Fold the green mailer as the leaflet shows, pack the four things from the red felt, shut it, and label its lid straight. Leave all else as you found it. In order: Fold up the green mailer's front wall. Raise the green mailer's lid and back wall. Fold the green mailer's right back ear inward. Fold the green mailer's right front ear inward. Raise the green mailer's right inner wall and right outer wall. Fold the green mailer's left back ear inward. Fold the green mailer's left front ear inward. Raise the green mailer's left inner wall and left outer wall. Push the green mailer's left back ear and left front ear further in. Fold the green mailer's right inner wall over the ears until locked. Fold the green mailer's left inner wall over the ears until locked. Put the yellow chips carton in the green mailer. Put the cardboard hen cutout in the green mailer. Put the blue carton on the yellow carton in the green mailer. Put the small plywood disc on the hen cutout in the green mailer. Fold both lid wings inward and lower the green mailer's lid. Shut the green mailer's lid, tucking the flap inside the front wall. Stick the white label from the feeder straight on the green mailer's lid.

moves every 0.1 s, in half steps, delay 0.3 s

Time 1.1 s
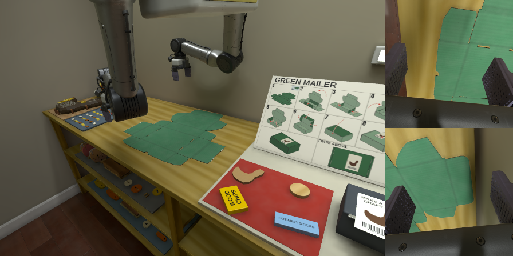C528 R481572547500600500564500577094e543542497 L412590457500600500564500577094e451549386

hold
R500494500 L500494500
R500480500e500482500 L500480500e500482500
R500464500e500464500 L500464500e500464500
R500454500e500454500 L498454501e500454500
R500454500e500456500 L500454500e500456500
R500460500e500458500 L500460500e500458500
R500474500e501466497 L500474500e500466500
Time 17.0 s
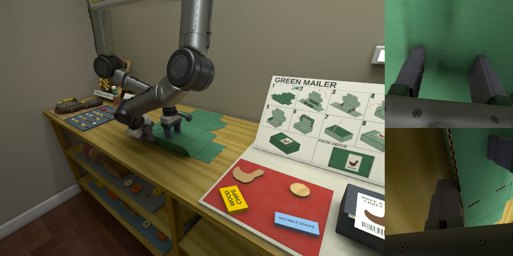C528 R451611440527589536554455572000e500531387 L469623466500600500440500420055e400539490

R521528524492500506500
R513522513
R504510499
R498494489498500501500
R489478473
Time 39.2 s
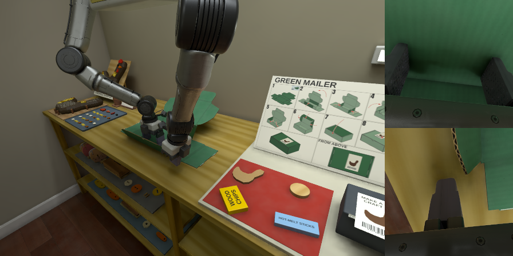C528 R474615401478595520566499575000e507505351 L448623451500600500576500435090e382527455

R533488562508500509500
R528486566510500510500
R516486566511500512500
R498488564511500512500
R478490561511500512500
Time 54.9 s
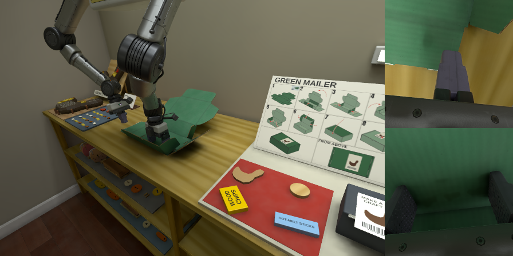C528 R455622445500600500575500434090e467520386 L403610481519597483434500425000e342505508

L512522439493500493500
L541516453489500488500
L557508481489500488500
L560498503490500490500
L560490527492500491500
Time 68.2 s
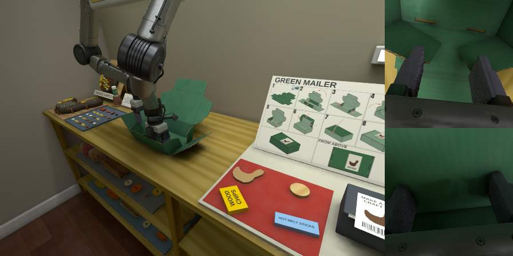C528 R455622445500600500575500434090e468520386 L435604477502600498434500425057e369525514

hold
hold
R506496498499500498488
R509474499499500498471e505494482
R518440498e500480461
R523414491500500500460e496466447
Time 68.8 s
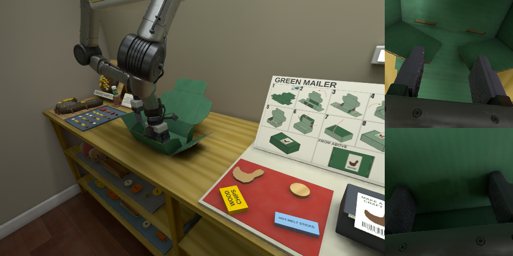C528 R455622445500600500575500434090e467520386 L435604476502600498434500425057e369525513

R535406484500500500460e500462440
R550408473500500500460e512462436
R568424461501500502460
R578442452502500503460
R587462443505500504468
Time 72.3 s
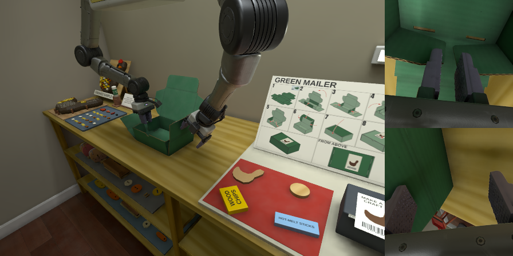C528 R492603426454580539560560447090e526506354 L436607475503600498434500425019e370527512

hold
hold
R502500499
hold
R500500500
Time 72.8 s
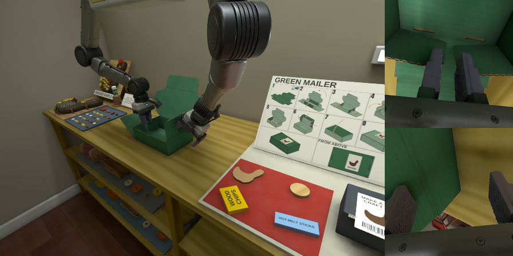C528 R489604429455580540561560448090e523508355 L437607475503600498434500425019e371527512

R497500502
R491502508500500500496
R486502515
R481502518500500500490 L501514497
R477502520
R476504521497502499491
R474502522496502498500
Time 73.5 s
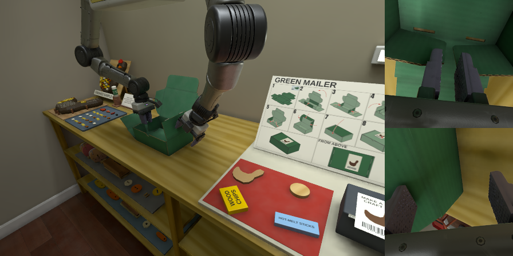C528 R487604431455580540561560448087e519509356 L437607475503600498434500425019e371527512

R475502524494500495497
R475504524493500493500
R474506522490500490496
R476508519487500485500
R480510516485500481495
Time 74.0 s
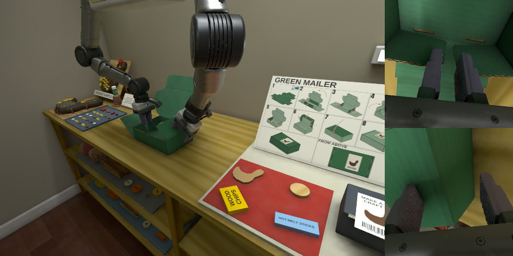C528 R481604436457582537562557446070e508513358 L437607474503600498434500425019e371527512

R486512512482500481500
R493514507481500479495
R498516501480502477500
R497516502480502477494
R499520498477500477500
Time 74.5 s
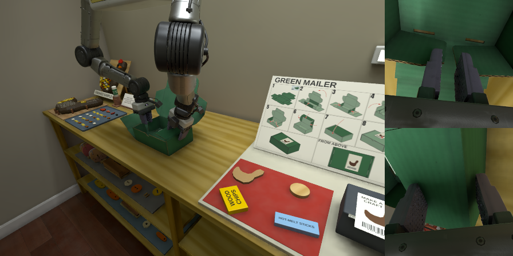C528 R476607440470592526569540440057e490514364 L437607474503600498434500425019e371527512

R497522499480500477494
R501526497481500479500
R499526498483500482497
R502528496485500486500
R502530496489500488497
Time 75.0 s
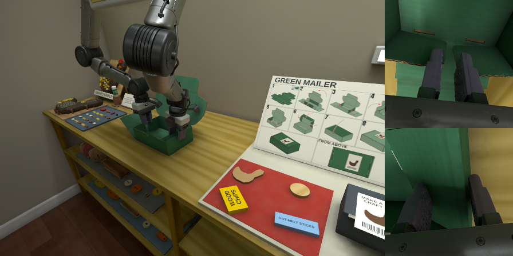C528 R477610439489599510574515435045e477515370 L437607474503600498434501425019e371527512

R504528495490500490500
R504524495493500493500
R504522495494500495500
R504518495497500495490
R504510495
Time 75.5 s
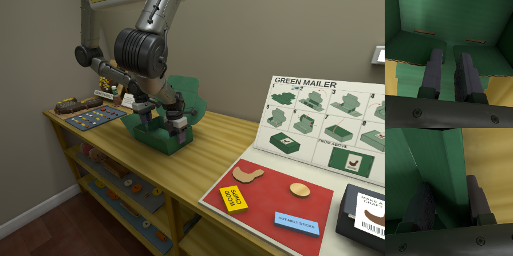C528 R478616439503600497575496434039e470517378 L437607474503600498434501425019e371527512

R499506498500500500490
R502506496499500498490
R504506495498500497490
R505506494499500498490
R504506495500500500492
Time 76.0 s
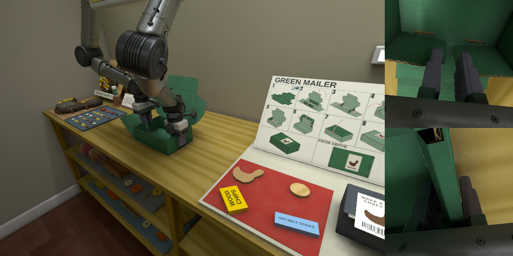C528 R479618438504600497575495434022e471518378 L437607474503600498434501425019e371527512

R504504495500500500494
R505504494500500500495
R507504493500500500500
R507504493500500500500
R507504493500500500500
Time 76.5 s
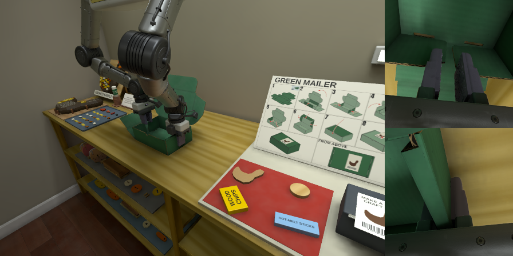C528 R479618437501600499575499434009e473518377 L437607474503600498434500425019e371527512

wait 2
R506504491500500500509
hold
R506508491
R507512493
R507516493
R505518494499500498509
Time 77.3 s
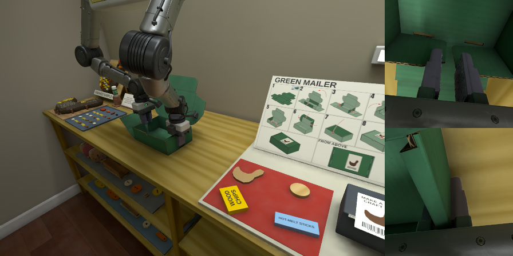C528 R479618437500600500575500434009e473518376 L437607474503600498434500425019e371527512

R505520494
R505516494
hold
R505514494
hold
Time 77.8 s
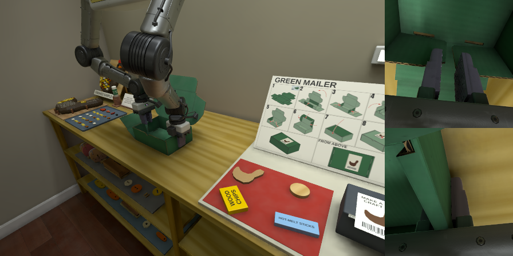C528 R479620437500600500575500434010e473518377 L437607474503600498434500425019e371527512

hold
L493500500499490503488
R504514495 L486482505501476504481
R502514496 L478458507499456503500
L471442517499438503500e449470493
R501514497 L460448527497428502500
L457466536494424502500
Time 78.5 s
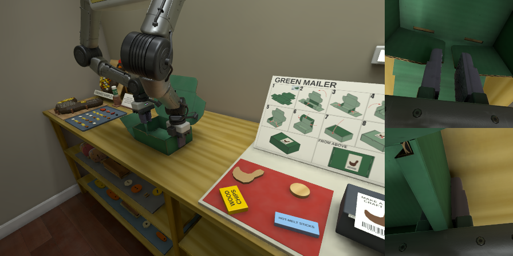C528 R479620437500600500575500434009e473518377 L436606475502600498440499420015e369526511

L453482541490422500500
L454490546489422498500
L453492549489422498500
L453494549489422498500
L452496550488426496500
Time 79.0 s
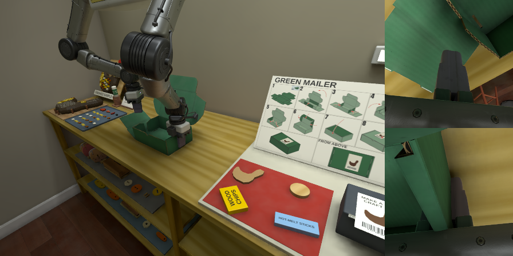C528 R479620437500600500575500434009e473518377 L425595483503600494507493400000e351514510

L450504548483434497500
R499512498 L449520549474452498500
L452534547466470496500
L463546537464488493500e517484571
L474554525464502493500e533504567
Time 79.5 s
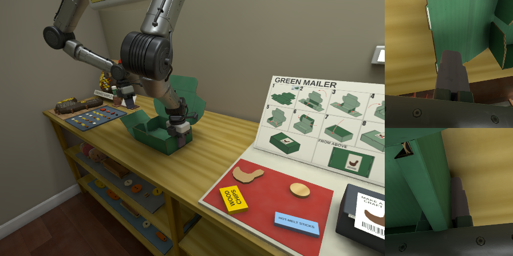C528 R479620437500600500575500434009e473518377 L412594496512598485566481427000e340500514

L484556516464508490510
L502554499463508489508
L518544483468506488521
L529516475477506487500
L528490474485504488536
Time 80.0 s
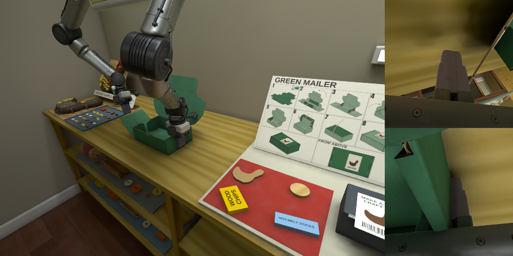C528 R479620437500600500575500434009e473518377 L404607503520587455567455441000e348502528

L525470476489500491500
L522462475493498490535
L520464479498494489500
L521472481505492489532
L523482477511488488500
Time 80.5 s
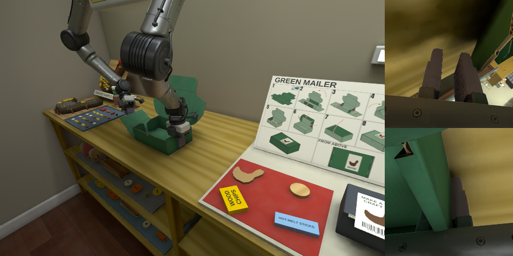C528 R479620437500600500575500434009e473518377 L411607497527576441559438448027e350505527

L526492475514484488528
L527500472515484490500
L528504474516486492519
L528506474514490495500
L528506476509494499504
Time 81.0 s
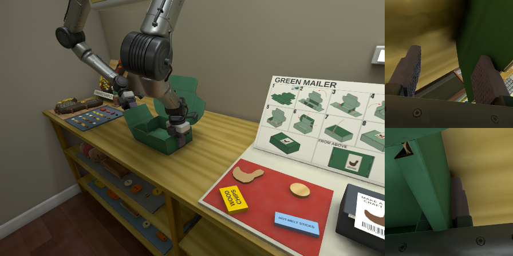C528 R479620437500600500575500434009e473518377 L418602491540577450558437449072e347504523

L526504475504496499500
L523504477503498501500
L518504483
L512502489
hold
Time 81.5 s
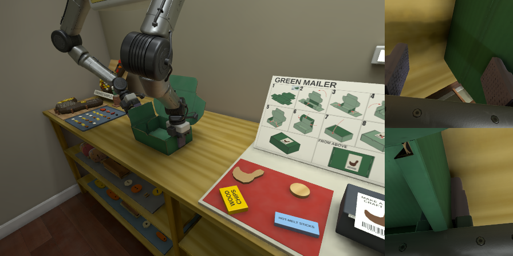C528 R479620437500600500575500434009e473518377 L424603485546579460560439448090e347508515

hold
hold
L503500498
L507502493500500500496
L515502487
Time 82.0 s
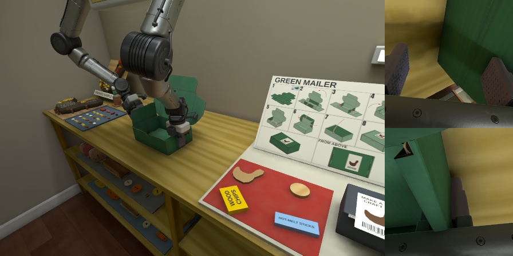C528 R479620437500600500575500434009e473518377 L427604483545580460560440448090e348510511

L518502483500500500490
L523502480
L523504477501500502488
L523504477502500503500
L525504476505500504497
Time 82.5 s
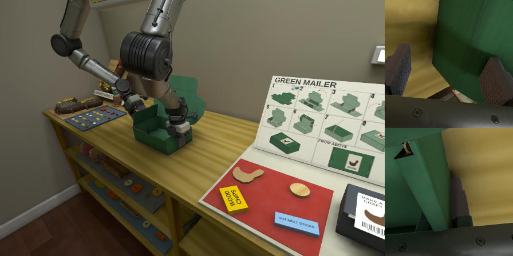C528 R479620437500600500575500434009e473518377 L431604479545580460560439448080e350513508

L526502475506500505500
L525504476508500509496
L523506477512500514500
L520510479514500517496
L516512484518500519500
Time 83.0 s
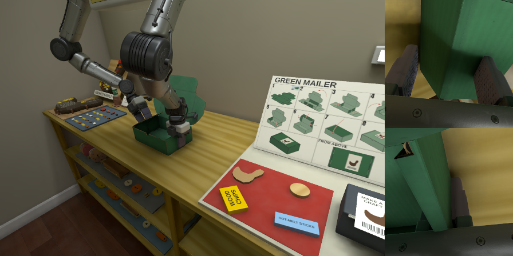C528 R479620437500600500575500434009e473518377 L437605474542583464563445445066e353517498

L509514492519500521494
L504516495520500523500
L500518500521500524494
L498520501521500524500
L500520500520500523495
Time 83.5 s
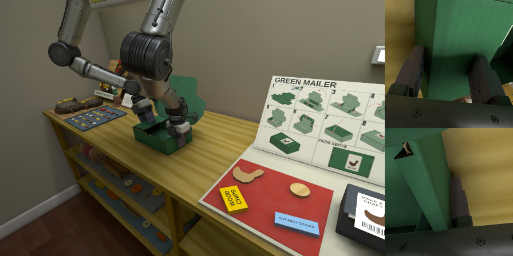C528 R479620437500600500575500434009e473518377 L440607471526594477571465438056e358522484

L496522501519500521500
L496526501518500519496
L494528502514500517500
L495528503513500515500
L492528506511500512500
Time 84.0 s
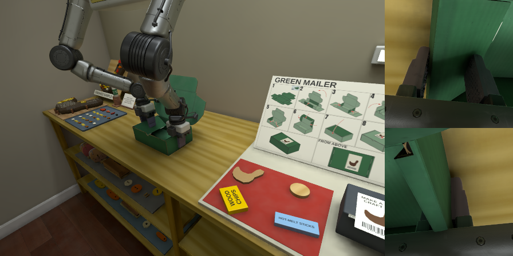C528 R479620437500600500575499434009e473518377 L439612472506600495575492435041e365525474

L492526506508500509500
L492520506506500505500
L493514504505500504488
L496510505502500503500
L496506505501500502460
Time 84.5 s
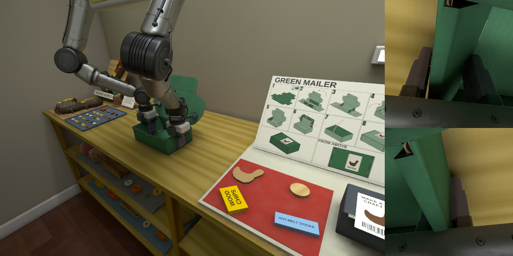C528 R479620437500600500575500434009e473518377 L438618473497600503575504434041e370527471

L495502506
R499512498 L495502506
L497502502501500502500
L500502500500500500500
L497504502501500502500
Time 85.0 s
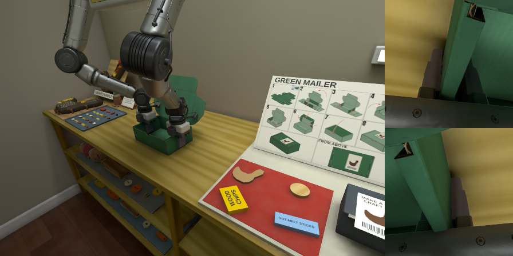C528 R480620437500600500575499434010e473518377 L436619475496600503575505434011e370527472

L497502502501500502500
L495502503501500502500
L495502503500500500500
L495502503499500498500
hold
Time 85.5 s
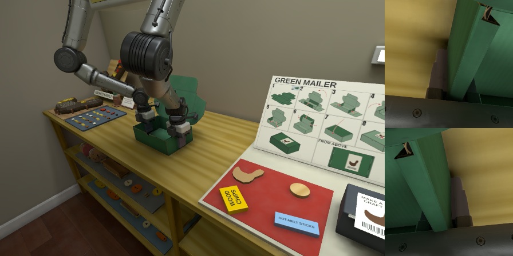C528 R480620437500600500575499434009e473518377 L437619474500600500575500434008e369527473

hold
L495502503499500498509
hold
L497506502
L497510502
L497514502500500500500
L498516501500500500509
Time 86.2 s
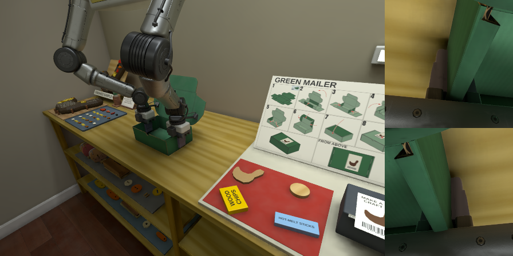C528 R479620437500600500575500434009e473518377 L436619475500600500575500434008e368527474

L498518501
hold
hold
L498514501
hold
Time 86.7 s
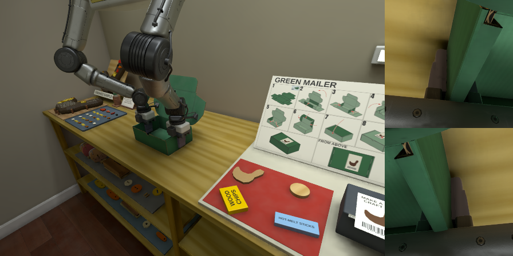C528 R479620437500600500575500434009e473518377 L436620475500600500575500434010e369527474

hold
hold
hold
R499508498500500500520 L498508501500500500521
R499502498 L498504501
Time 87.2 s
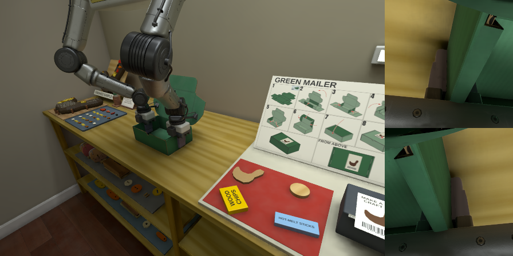C528 R479620437500600500575500434010e473518377 L436620475500600500575500434009e369527474

R499492498 L498492501
R501478497 L498480501e490494507
R502462499 L498462501
R502448499500498500506 L500448500500500500516
R505438497500496500500 L496434498500504500500
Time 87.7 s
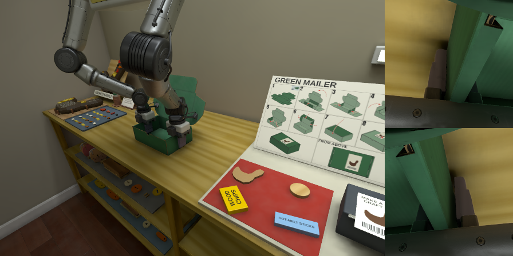C528 R479619437500600500575500434026e473517376 L436619475500600500575500434019e368527474

R515434487500492500509 L489426498500512500517
R542444469500482500500 L470428499500530500500
R567462449500472500509 L453436495500548500524
R591482431500460500500 L438446494500564500500
R606494421500454500509 L426450495500576500524
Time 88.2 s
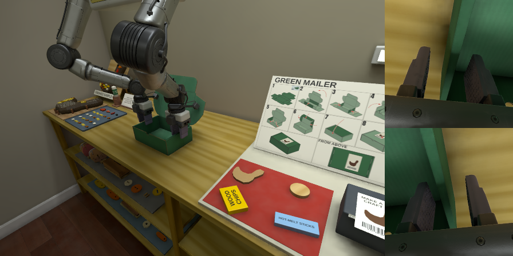C528 R482604435500600500578500438045e474511367 L434603475500600500571500430053e358521476

R615498417500450500500 L421452493500582500500e443446587
R612498419500450500510 L421454493500580500512e451444584
R614498418500450500500 L426458495500574500500e460446573
R611498415500450500510 L435462496498566501500
R612496416500452500500 L454474497500548500500
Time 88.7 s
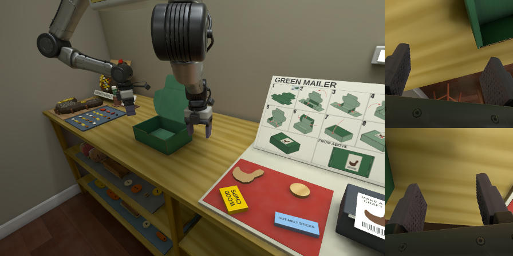C528 R505600419500600500595500468062e501506353 L419589473500600500523500403089e345511491

R611496417500452500509 L472484497500528500500
R612496416500450500500 L488494496500512500500
R609498419500450500504 L497498499
R606498421499454498500
R596496428499458498500
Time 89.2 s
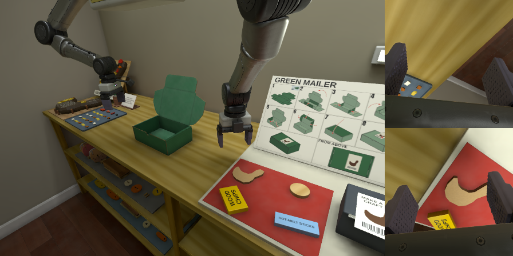C528 R534599397500600500599500512090e539489346 L404581472500600500473500404094e338500505

R574496445500466500500
R550498464500478500500
R522500483500490500500
hold
R500502500
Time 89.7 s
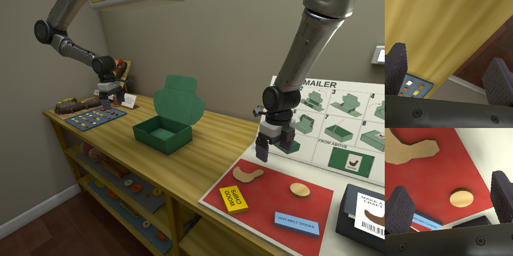C528 R562598378500600501586499552094e566473354 L404581472500600500471500404094e337499505

hold
R500500500 B500500499
B500500491
B500500477
B500500461
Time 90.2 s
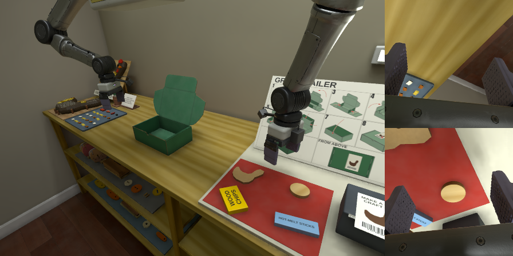C528 R564598377500600501584499554094e567473355 L404581472500600500471500404094e337499505

B500500447
B500500436
B500500430
B500500429
B500500432
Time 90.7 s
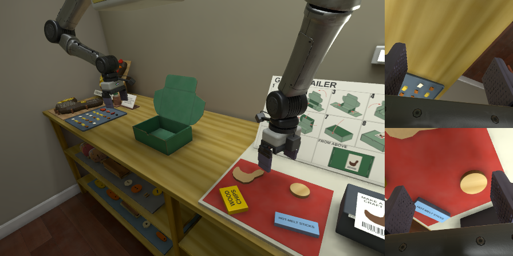C528 R554598364500600501590499543094e551473339 L407581478500600500459500409094e347499522

B500500439
B500500450
B500500463
B500500479
hold
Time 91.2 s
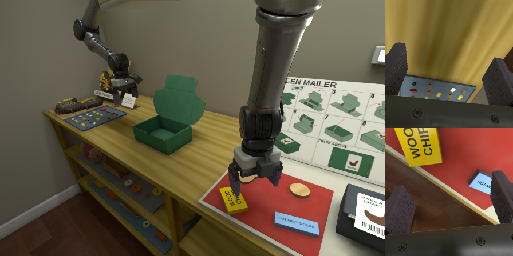C528 R530598343501600501598499520094e523473320 L415581489500600500439500421094e367500546

hold
hold
hold
hold
R498508508500500500479
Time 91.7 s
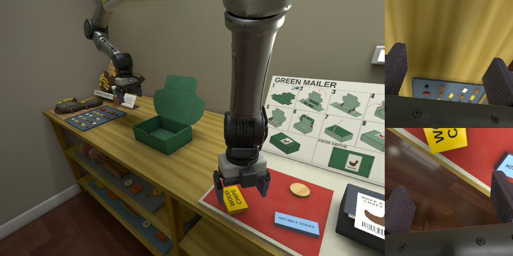C528 R524598339501600500599499514094e518473317 L417581491500600500434500424094e371500549

R499516520500498500500
R497530538
R494542552498496501500
R493550558
R497552553500496500500
R498548536
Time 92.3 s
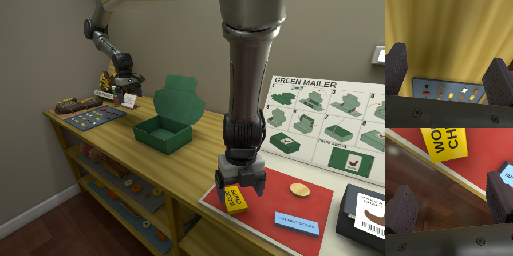C528 R524601343501600500599499515080e517477319 L418581491500600500435500424094e371500549

R499544520500500500494
R498538508
R499532503
R500520500
R501512497
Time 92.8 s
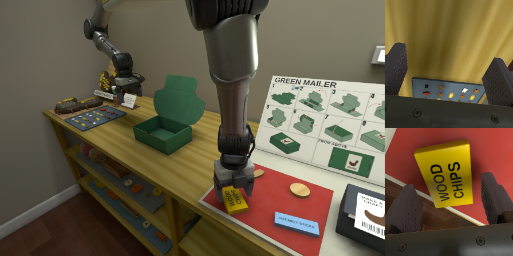C528 R523614354500600500598500518073e512492325 L417581491500600500434500424094e371500549

hold
hold
hold
R500500500
hold
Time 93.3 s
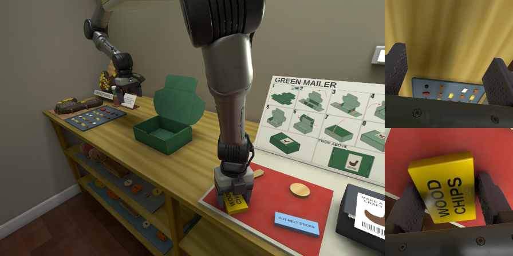C528 R523619354500600500598500518067e511497327 L417581491500600500435500424094e371500549

hold
R500500500500500500497
R500500500500500500496
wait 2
R500500500500500500497
hold
R500500500500500500497
